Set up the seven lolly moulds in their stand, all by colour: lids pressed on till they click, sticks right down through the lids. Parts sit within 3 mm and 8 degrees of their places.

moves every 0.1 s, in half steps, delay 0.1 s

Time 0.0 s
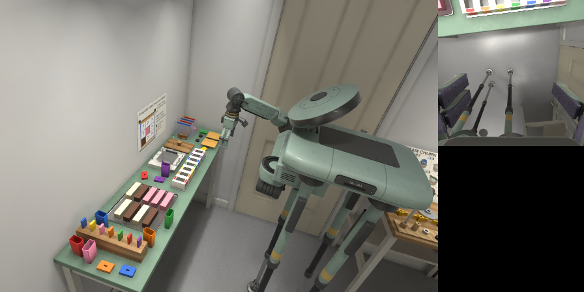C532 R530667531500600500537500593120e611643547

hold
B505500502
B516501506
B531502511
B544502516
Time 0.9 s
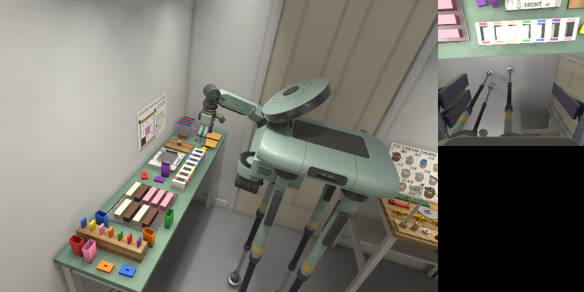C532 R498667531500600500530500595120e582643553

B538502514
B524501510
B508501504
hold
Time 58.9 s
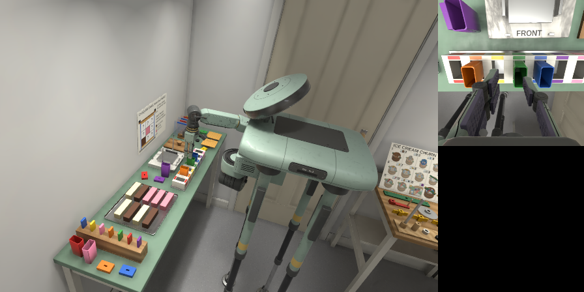C532 R482702545499600501527500596038e571660558

R446492412
R443496408501500504500
R441498407501500504500
R443498406499502504500
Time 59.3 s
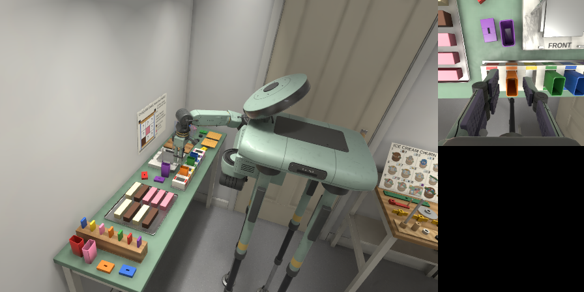C532 R470701526497600502528499596038e556653560

R443498408499502504500e410462494
R443498408501502504500e395480494
R443496408501502504500e387498493
R441498407499500506500e389494483
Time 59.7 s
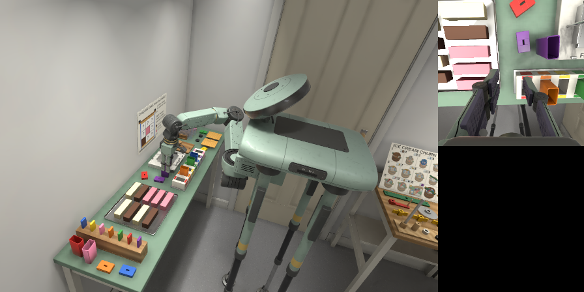C532 R458700506495600503529499596038e535646560

R441498407e386498475
R443498406501502504500e383506470
R443498408501502504500e394498462
R444498410501502506500e396504453
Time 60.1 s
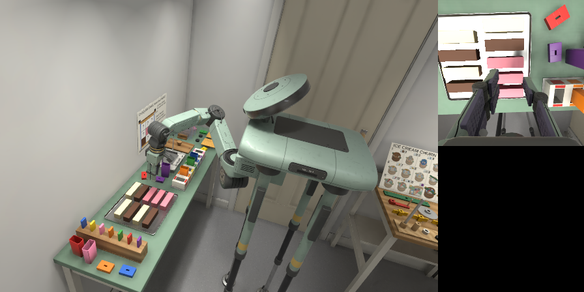C532 R445700485492600504530499595038e509646555

R444496410e398514449
R443498408499500504500e404506440
R444498410499500504500
R443498408501502506500
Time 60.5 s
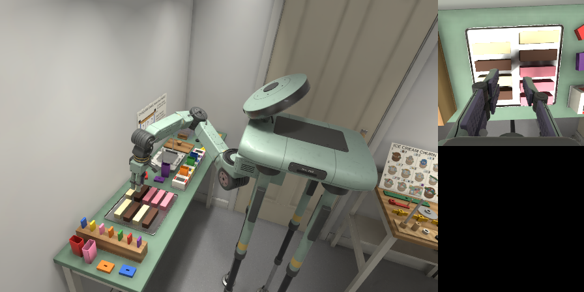C532 R433699466490599504531499595038e487647543

R443498408
R443496408501500506500e425520422
R444496410e429528419
R441498409499502504500e442512413
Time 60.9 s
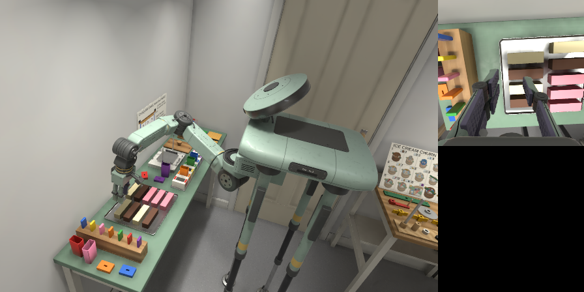C532 R421698445487599505531499595038e470646525

R442498411501502506500e454500409
R443496408
R444498410501502506500
R442500411
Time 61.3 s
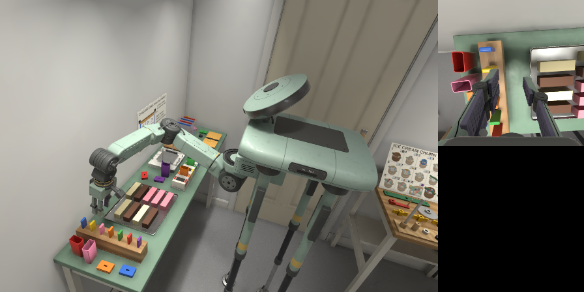C532 R408698425485599506533499594038e459648505

R442504415499500506500
R444512414499500506500
R453520431501500506500
R470526458
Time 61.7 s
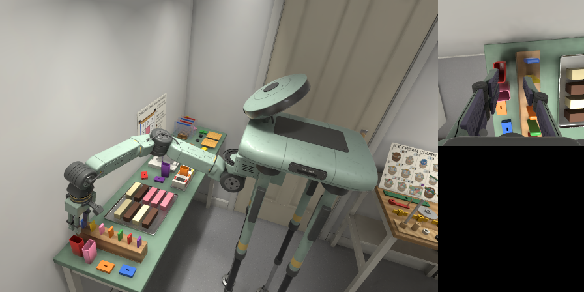C532 R397700406483598507534499594038e453650482

R485522482499500504500
hold
hold
hold
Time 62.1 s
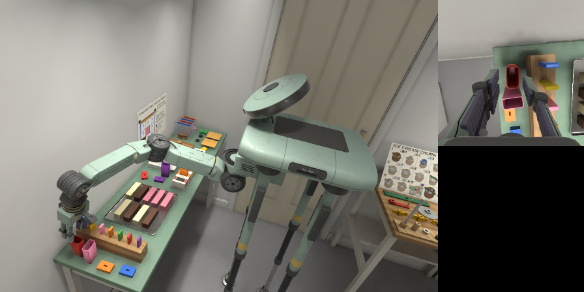C532 R394703402481598507534500594038e452653475

hold
hold
R500514502
R500532502
R500552502
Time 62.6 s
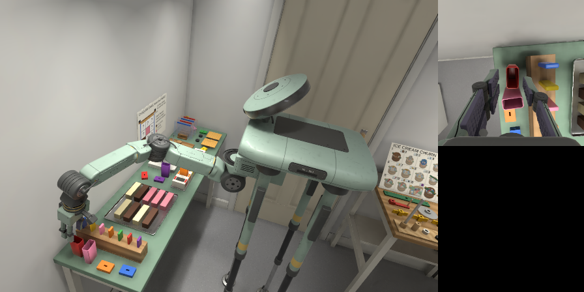C532 R394704402480598507534500594038e452653476

R502560500500498500500
R502552500
R500538500
R500518500
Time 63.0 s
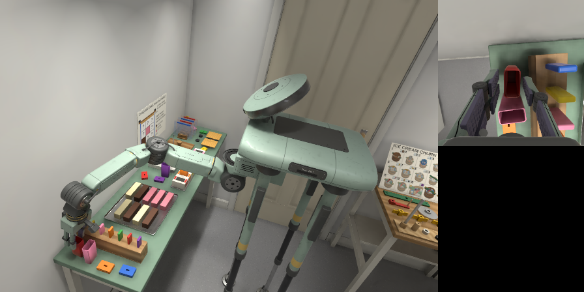C532 R394716402480598507533500594038e450658477

R500506500
hold
R500500500500500500483
hold
hold
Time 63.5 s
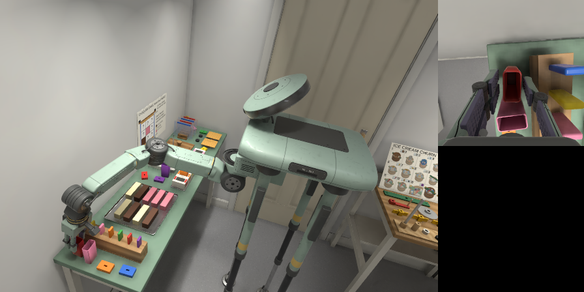C532 R394718402480598507533500594038e450660477

hold
hold
hold
R500498500
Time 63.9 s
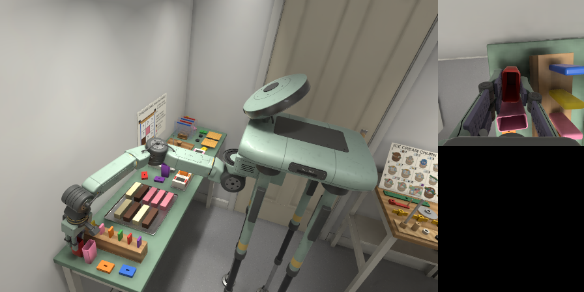C532 R394718402480598507533500594025e450660477

R500482500
R500462500
R500430500
R502408500500502500500
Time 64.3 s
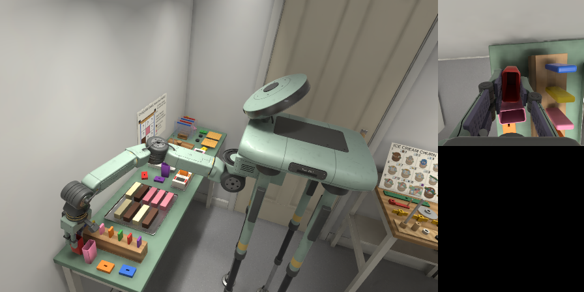C532 R394713402480598507533500594025e451658477

R502406502500512500500
R503418506502522500500
R508440513502530500500
R514454520500536500500
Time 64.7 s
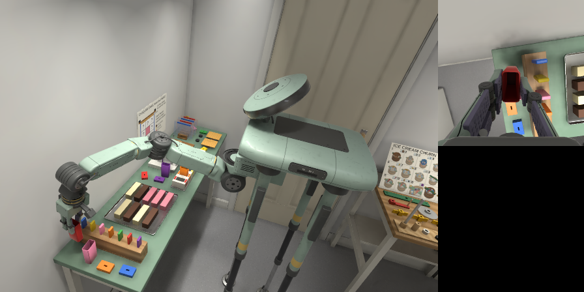C532 R395692404482598510547500589025e454647473

R519468527500538500500
R524474534500540500500
R527482538500538500500
R530488543500538498500
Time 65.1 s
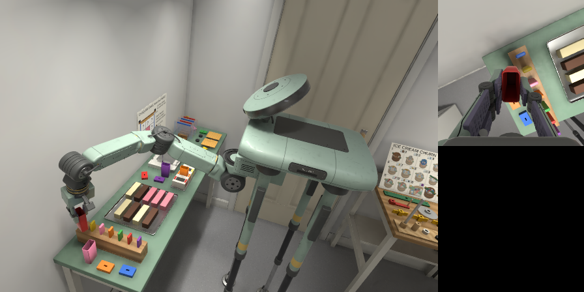C532 R399687410484598514567501574025e455644476

R533494547500540498500
R535496549500538500500
R538502552500538500500
R540506556500538498500
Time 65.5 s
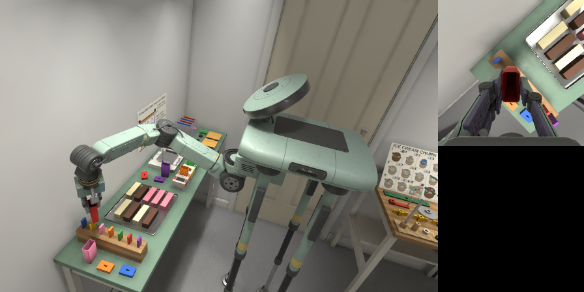C532 R407685420488598517586501551025e457640486

R540506556500538498500
R540506556502538498500
R540506556502538498500
R540508556500538498500
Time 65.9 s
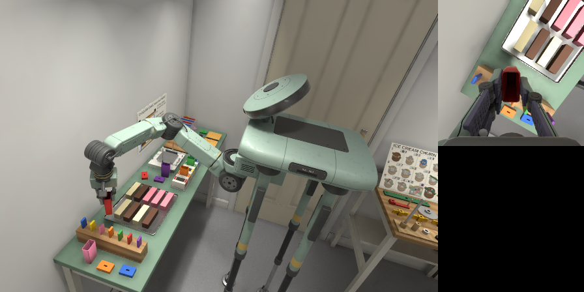C532 R416687432494598520597500525025e461638498

R541508558500540498500
R541506558500540500500
R540506556500538500500e526500554
R540506556500538498500e518520556
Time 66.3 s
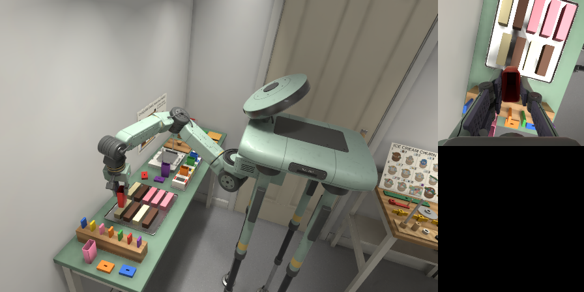C532 R425688445500598521600501496025e467636510

R541508558500540498500e522520557
R540508556502538498500
R543506558502538498500
R540506556500538500500
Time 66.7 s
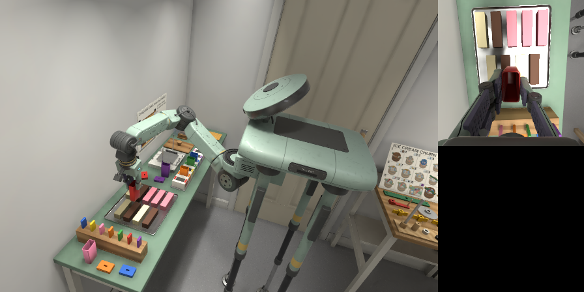C532 R434690457507598520594500467025e473638522

R540508556500538500500
R540508556500538498500
R540506556500538498500
R540506556500538498500e545514549
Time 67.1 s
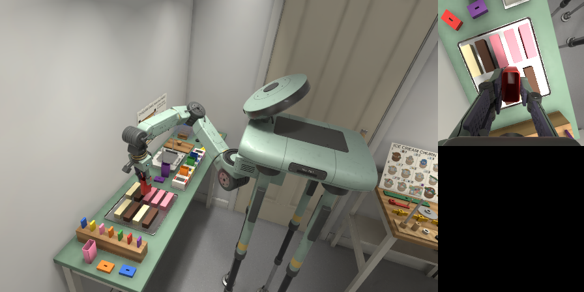C532 R443692470512598516581500441025e483637534

R540506556500538500500e542530552
R541508558502540500500e551522550
R540508556502540498500
R540506554500538498500
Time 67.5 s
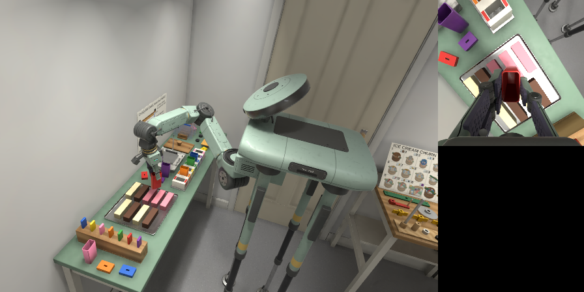C532 R451693482516598513560500420025e495640545

R540506556500538500500
R538506556500538500500
R540508556500538498500
R540508556500538498500
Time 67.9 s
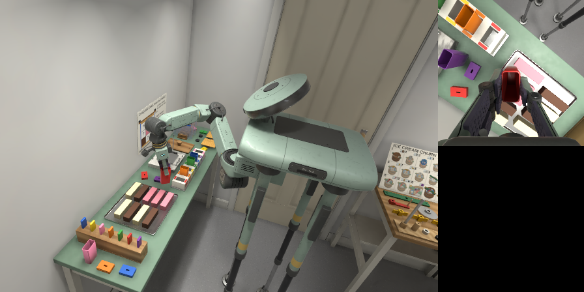C532 R460695494519598507534500406025e510641553

R538508554502536500500
R538510552502538500500
R537514548500538500500
R535516549500538500500
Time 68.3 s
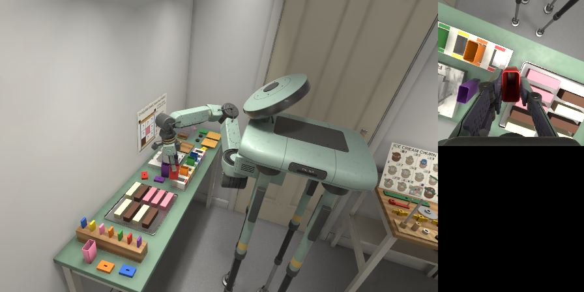C532 R469697506520598501506500400025e527642557

R530520543500538500500
R525524536500536498500
R516522524502526498500
R508518511502516500500
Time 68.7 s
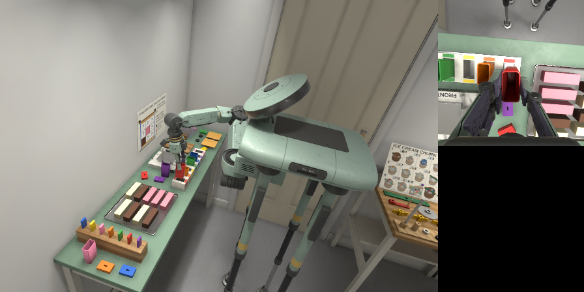C532 R475702514521598495479500402025e542644559

R502510502500508500500
hold
R500500502
hold
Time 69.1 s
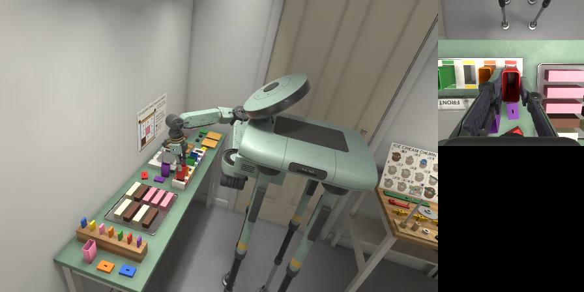C532 R476703515520598494474500404025e544645559

R500500500
hold
R500504500
R498512500
R498522498
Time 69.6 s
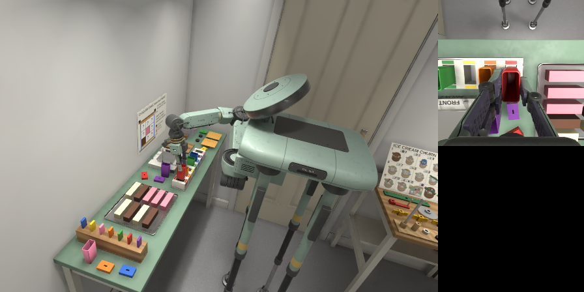C532 R476704515520598494474500404025e544645559

R498532498
R500540500
R500542500500500502500
R500536500
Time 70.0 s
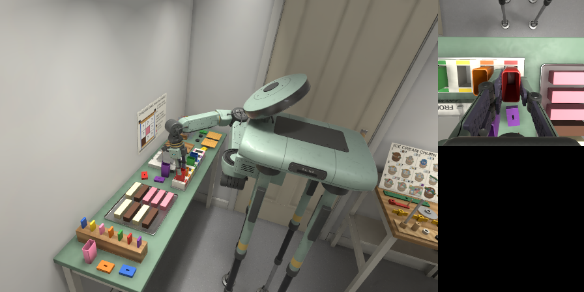C532 R475712515521598494474500404025e543647560

R500524500
R500514500
hold
hold
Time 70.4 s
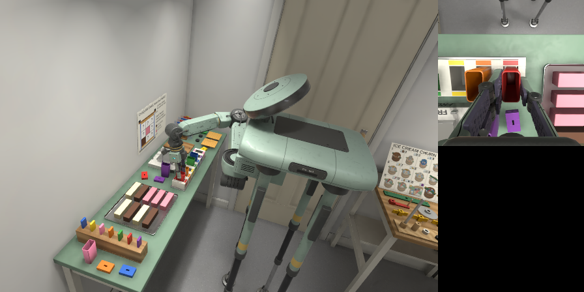C532 R475716515520598494474500404025e542650561

R500504500500500500513
hold
hold
hold
hold
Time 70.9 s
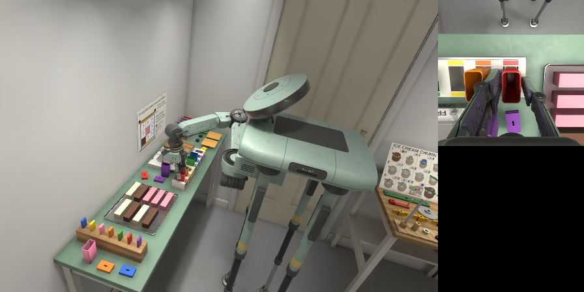C532 R475716515520598494474500404038e542650561

hold
R500490500
R500474500
R500458500
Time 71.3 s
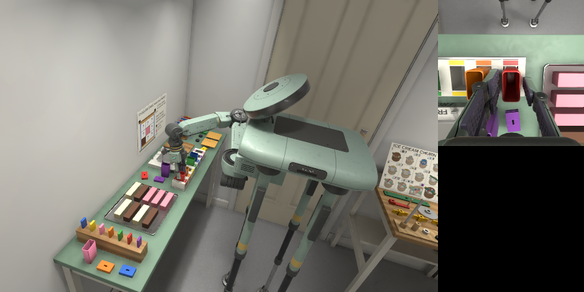C532 R475715515520598494474500404038e543650561

R500444498500498500500
R492446487500492500500
R480460465498480502500
R465478441498472502500
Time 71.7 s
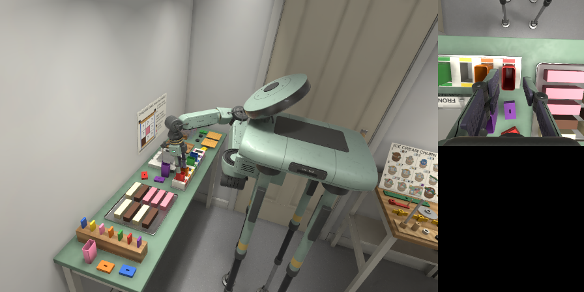C532 R474704513519598495478500402038e542645559

R454486421496466503500
R446494410497464505500
R446498410497464505500e391502481
R445500406497464505500e377528479
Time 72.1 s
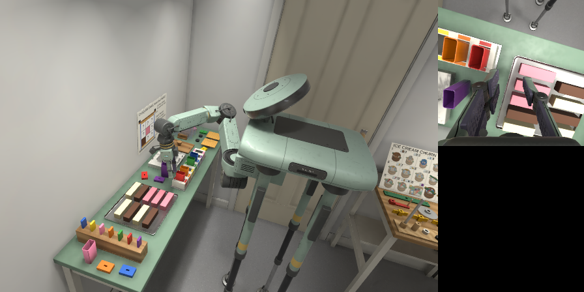C532 R464701496518598498503498400038e524642557

R445500406497466505500e379532470
R445500404497466505500
R447500408497466505500
R447500406495464507500
